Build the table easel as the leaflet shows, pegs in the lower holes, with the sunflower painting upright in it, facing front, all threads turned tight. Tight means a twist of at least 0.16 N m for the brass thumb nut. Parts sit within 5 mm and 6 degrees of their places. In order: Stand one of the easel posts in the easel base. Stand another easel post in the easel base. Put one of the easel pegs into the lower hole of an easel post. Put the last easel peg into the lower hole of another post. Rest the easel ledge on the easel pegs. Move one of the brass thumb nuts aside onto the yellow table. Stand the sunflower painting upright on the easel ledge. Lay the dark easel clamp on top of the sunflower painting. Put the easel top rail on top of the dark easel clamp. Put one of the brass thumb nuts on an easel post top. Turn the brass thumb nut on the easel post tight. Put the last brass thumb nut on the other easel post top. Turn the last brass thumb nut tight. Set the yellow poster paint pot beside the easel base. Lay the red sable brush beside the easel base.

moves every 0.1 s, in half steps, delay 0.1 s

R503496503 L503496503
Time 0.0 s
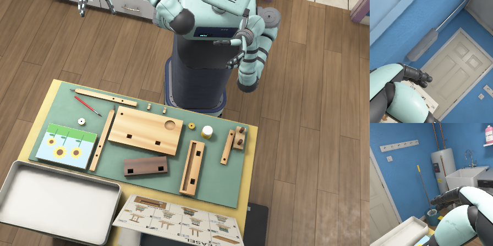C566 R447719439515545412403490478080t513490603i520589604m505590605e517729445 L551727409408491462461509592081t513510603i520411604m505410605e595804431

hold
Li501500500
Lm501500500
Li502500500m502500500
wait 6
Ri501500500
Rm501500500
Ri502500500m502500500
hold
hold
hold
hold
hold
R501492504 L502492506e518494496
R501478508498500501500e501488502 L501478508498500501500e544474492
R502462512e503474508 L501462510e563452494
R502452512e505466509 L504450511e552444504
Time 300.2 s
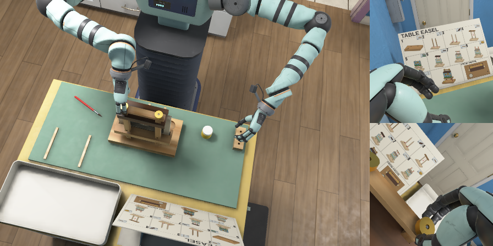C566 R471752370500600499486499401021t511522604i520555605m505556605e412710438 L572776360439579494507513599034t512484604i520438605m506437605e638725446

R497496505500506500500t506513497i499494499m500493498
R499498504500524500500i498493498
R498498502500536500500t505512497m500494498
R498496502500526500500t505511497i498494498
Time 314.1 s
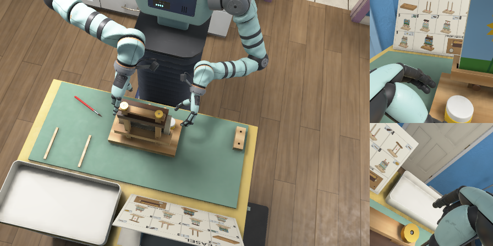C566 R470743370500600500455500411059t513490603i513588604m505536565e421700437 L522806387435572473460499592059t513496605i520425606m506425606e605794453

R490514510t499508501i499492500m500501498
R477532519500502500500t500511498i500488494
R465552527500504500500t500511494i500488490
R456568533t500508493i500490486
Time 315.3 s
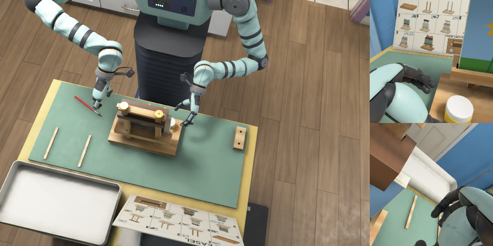C566 R446783388500600499449499414021t514513591i515557591m505537563e396720450 L522806387435572473460499592059t513496605i520425606m506425606e605794453

R452576538500504500500t500503500
R452576538t500503499i501494498m500500498
R452576536500504500500t500500499i500500501m500500499
R452576536500504500500t500502500i500499500
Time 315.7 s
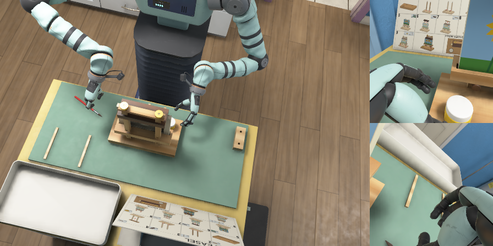C566 R435800396500600500447500415013t514519590i515554591m505537562e390729457 L522806387435572473460499592059t513496605i520425606m506425606e605794453

R454574536500506500500t501506499i501497499m500500499
R458568533500506500500t501503500i500502500m500500501
R467552527498508500500t500501500
R478536521498508500500
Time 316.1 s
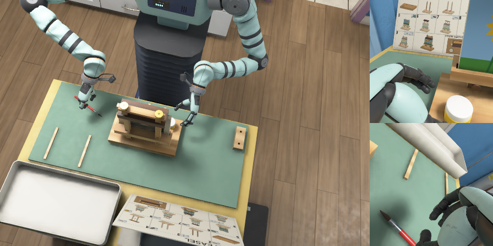C566 R425817403500600500443500418009t515523590i515554591m505537562e387737464 L522806387436572473460499592059t513496605i520425606m506425606e605794453

R490518510500506500500
hold
hold
hold
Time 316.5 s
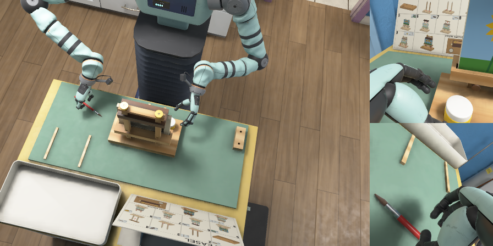C566 R423820405500600500440500420012t514522590i515557591m505537562e386739464 L522806387436572473460499592059t513496605i520425606m506425606e605794453

R500496502
hold
R502496502
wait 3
R502514502
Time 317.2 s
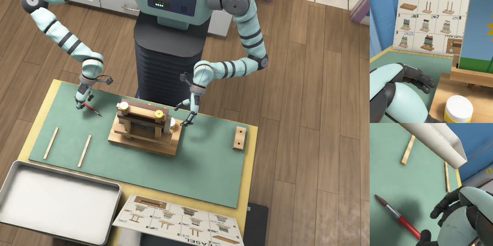C566 R423820405500600500440500420012t514522590i515557591m505537562e386739464 L522806387436572473460499592059t513496605i520425606m506425606e605794453

R505530503e510518488
R503530504
R500522502
R503520504
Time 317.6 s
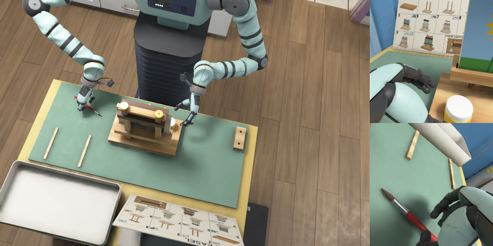C566 R424826405500600500440500420012t514522590i515557592m505537562e388742463 L522806387436572473460499592059t513496605i520425606m506425606e605794453

R501518504
R500508502
hold
Rt500502500i500498500
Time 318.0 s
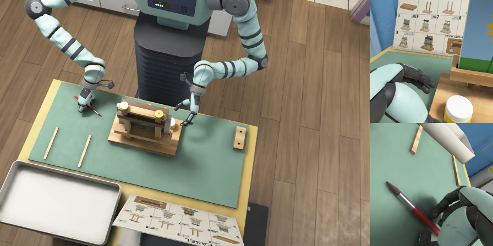C566 R424829405500600499440500420011t514522590i515556591m505537562e388744463 L522806388436572473460499592059t513496605i520425606m506425606e605794453

Rt500505500i500496501
hold
Ri500496501
Ri501495500
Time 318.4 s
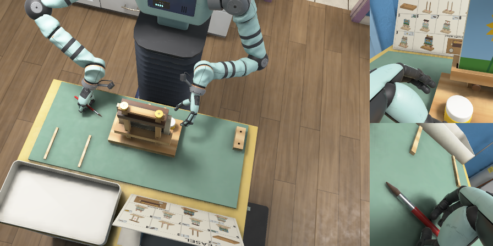C566 R424829405500600499440500420006t514527590i515554591m505537562e388744463 L522806387436572473460499592059t513496605i520425606m506425606e605794453

hold
Rt500501500i500495500
Rt500502500i500496500
Ri500496500
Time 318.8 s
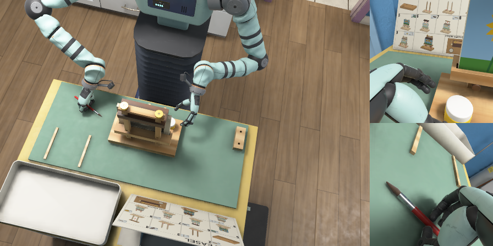C566 R424829405500600499440500420002t514528590i515549591m505537562e388744463 L522806387436572473460499592059t513496605i520425606m506425606e605794453

Rt500503500i500496500
Rt500503500i500498501
Rt500501499i500499499
Rt501503498i501497498m500500497
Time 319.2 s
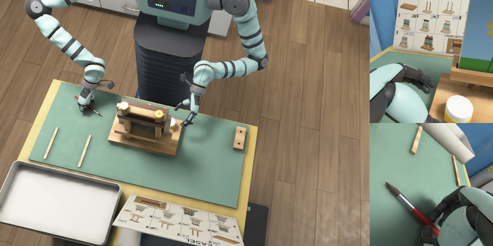C566 R424829405500600499440500420000t514529590i515548591m505537562e388744463 L522806387436572473460499592059t513496605i520425606m506425606e605794453

hold
Ri501496499
Rm500500497
hold
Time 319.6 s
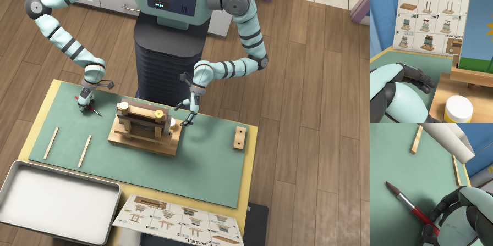C566 R424829405500600499440500420000t515530590i516547591m505537559e388744463 L522806387436572473460499592059t513496605i520425606m506425606e605794453

Rt500503499i500497499m500500497
hold
Rm500500497
hold
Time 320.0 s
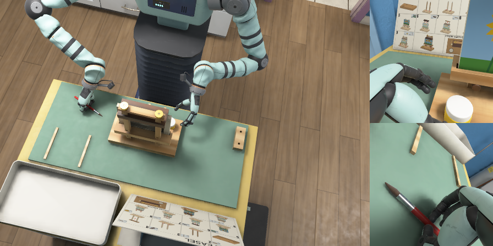C566 R424829405500600499440500420000t514530590i516547591m506537555e388744463 L522806387436572473460499592059t513496605i520425606m506425606e605794453

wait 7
R501496504
R501494504
R500488502
R502484500
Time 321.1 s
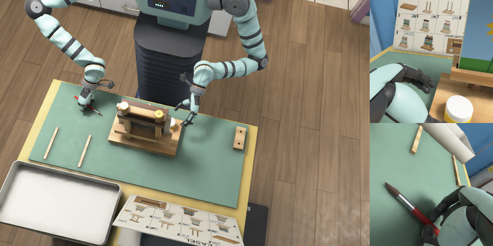C566 R424829405500600500440500420000t514530590i516547591m506537555e388744463 L522806387436572473460499592059t513496605i520425606m506425606e605794453

R502482502
R500478502
R500478500
R500480502
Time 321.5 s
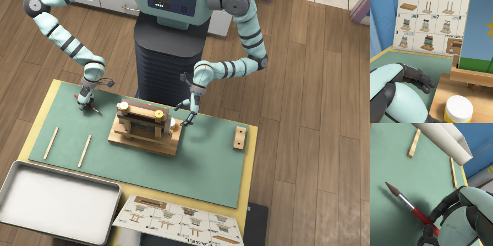C566 R424825405500600500440500420000t514530590i516547591m506537555e387742463 L522806387436572473460499592059t513496605i520425606m506425606e605794453

R500486502
hold
hold
hold
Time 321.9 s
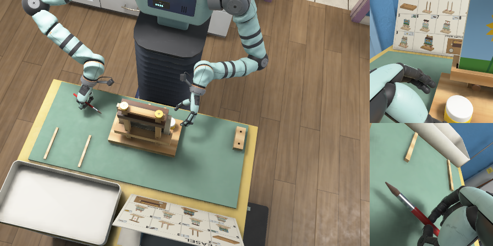C566 R424823405500600500440500420000t514530590i516547591m506537555e387741464 L522806387436572473460499592059t513496605i520425606m506425606e605794453

R512488498504494489500
R525480493507486476500
R529476490509482472500
R529474490510482469500
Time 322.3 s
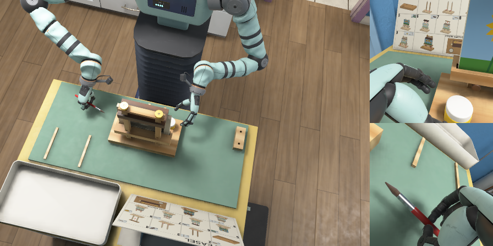C566 R429820404517598506450514415000t514530590i516547591m506537554e386737465 L522806387436572473460499592059t513496605i520425606m506425606e605794453

R529474490510482469500
R531474490508482470500e500474498
R531474490508484468500
R533472489506484466500
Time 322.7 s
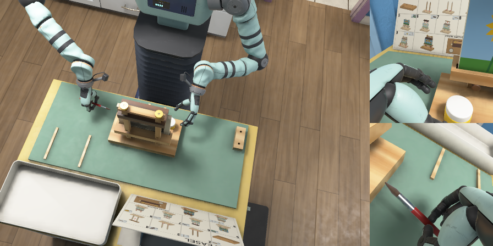C566 R436815402535593514464528411000t514530590i516547591m506537554e385732465 L522806387436572473460499592059t513496605i520425606m506425606e605794453

R535472489503484465500
R535472489501486465500
R535472489499488465500
R535472491497490464500
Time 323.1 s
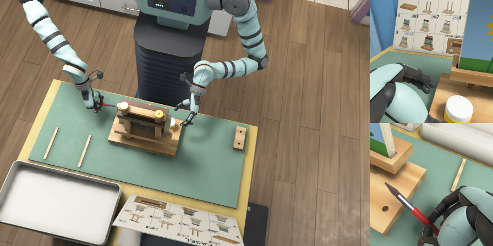C566 R444809399556581520482535408000t514530590i516547591m506537554e385731465 L522806387436572473460499592059t513496605i520425606m506425606e605794453

R535474491495494464500
R535474491493496465500
R535474491491498465500
R535476493489500465500
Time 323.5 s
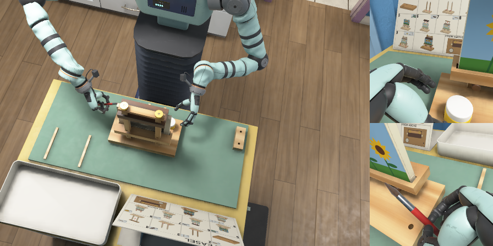C566 R453803396576562518496533406000t514530590i516547591m506537554e385737467 L522806387436572473460499592059t513496605i520425606m506425606e605794453

R531478494487502466500
R528480497485506466500
R526482497486510468500
R522484500486512468500
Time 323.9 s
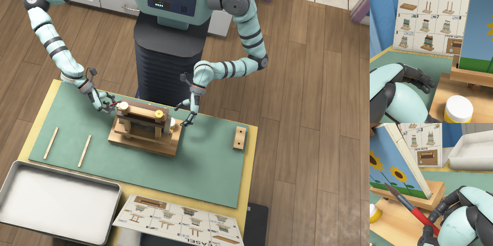C566 R459798394590544508498523403000t514530590i516547591m506537554e385749472 L522806387436572473460499592059t513496605i520425606m506425606e605794453

R520488500484516471500
R516492501482520473500
R513494504483522475500
R509496504485524476500
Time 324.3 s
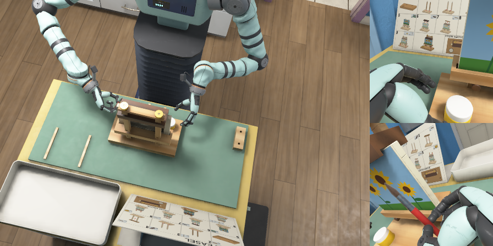C566 R462796393596525490487512402000t514530590i516547591m506537554e387764481 L522806387435572473460499592059t513496605i520425606m506425606e605794453

R509496506486526478500
R509498506484526479500
R509498504484526479500
R507502505486526478500
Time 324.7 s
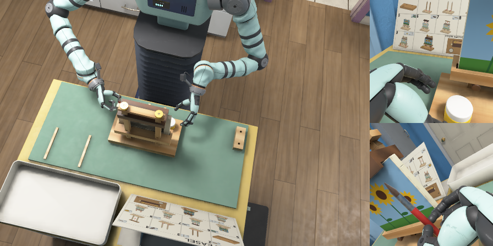C566 R463796393595510472471505404000t514530590i516547591m506537554e396781492 L522806387436572473460499592059t513496605i520425606m506425606e605794453

R507512503489520484500
R505522503492512491500
R505516503
R502504502
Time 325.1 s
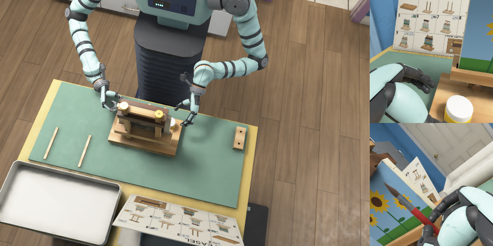C566 R463799393593501462462502408000t514530590i516547591m506537554e409794500 L522806387435572473460499592059t513496605i520425606m506425606e605794453

hold
hold
R499504504501500496500t501503499i501496498
R497512507501500494500
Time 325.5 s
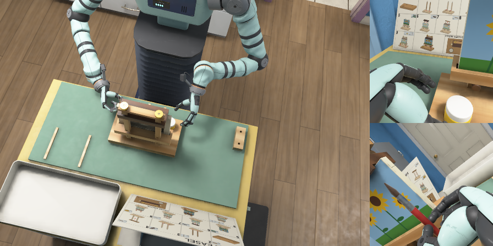C566 R463800393593499462462503408000t514530590i516547591m506537554e410795501 L522806387436572473460499592059t513496605i520425606m506425606e605794453

R497512505
R500512502
hold
R500500502
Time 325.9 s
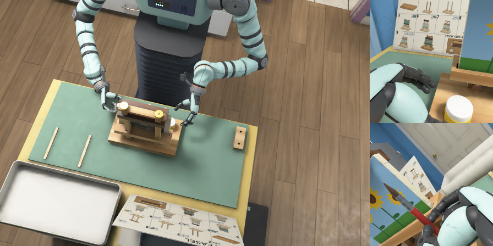C566 R463803394592499462462504408000t515529590i516546591m506537554e414797502 L522806387436572473460499592059t513496605i520425606m506425606e605794453

hold
hold
hold
hold
R502506502
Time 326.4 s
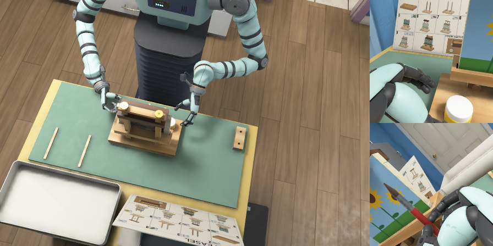C566 R463803394593499462462503408000t515529590i516546591m506537554e414797502 L522806387436572473460499592059t513496605i520425606m506425606e605794453

R502516502
R500520502502500500500
R500520502
hold
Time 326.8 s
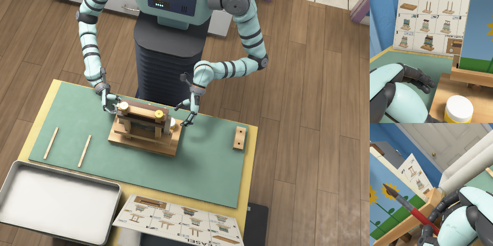C566 R463807394593499462462504407000t515529590i516546591m506537554e418799503 L522806387436572473460499592059t513496605i520425606m506425606e605794453

Rt500503499i500497499
R500498502t500501500i500499500
Rt500499500i500501500e491494498
Rt500498500i500501500
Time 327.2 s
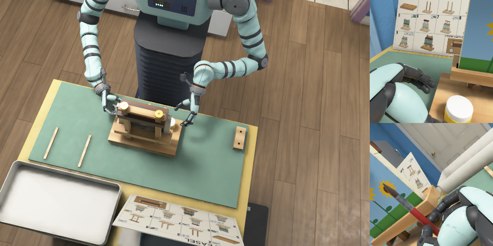C566 R463808394593499462462504408000t515529591i516547592m506537554e417799503 L522806387435572473460499592059t513496605i520425606m506425606e605794453

Rt500498500i500502500
Rt500497500i500503500
Rt500494501i500507500m500500501
Rt500494500i499508500m500500504
